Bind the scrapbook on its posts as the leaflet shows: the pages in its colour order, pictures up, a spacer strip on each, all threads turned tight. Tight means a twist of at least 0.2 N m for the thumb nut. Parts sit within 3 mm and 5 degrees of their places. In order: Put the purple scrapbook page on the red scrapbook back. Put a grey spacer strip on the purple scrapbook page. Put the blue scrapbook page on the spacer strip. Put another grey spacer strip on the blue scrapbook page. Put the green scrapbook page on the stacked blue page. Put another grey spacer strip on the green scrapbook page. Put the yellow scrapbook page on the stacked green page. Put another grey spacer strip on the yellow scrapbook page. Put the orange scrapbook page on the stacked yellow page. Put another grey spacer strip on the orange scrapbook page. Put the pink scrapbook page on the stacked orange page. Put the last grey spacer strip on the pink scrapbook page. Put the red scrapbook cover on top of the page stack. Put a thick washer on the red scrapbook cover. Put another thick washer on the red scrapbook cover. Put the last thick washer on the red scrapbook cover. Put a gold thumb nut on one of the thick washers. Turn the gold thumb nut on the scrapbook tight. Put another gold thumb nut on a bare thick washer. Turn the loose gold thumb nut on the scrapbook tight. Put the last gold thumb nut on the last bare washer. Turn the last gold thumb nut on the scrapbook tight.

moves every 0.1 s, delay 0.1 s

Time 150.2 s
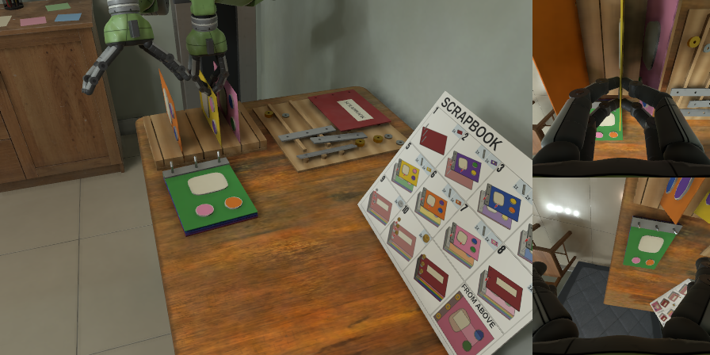C537 R431610465511594468585508552126t518399627i518601629m482602629r482397628e420585555 L461629510500600501594500534000t518505645i518493646m482494646r482505646e494581578

Lt500475484
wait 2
R504499502501500499500 L501489501
R508498502502499498500 L501478500
R512497501504499497500 L502467495
R515497501505499497500 L504461489
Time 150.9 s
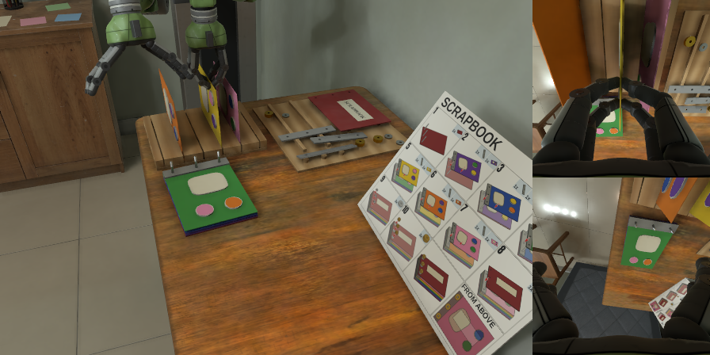C537 R433609466513594470585506553126t518399627i518601629m482602629r482397628e421585554 L462623509500600501594500534000t518504645i518493646m482494646r482505646e494579577

R518497502506499496500 L507457481
R519497502506499495500 L509456476
R522496502507499494500 L510454474
R524497502508498494500 L511453474
R524496502508498494500 L512454474
